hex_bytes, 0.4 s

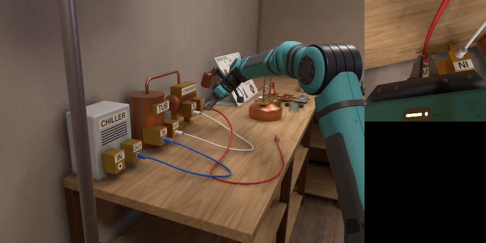R 117 352 1364, -57 77 29, -46 -1 -89, 14. Camera 443, 0 29 96, 100 1 0

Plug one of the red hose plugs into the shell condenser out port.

78981B85D8047EF7FEFF2
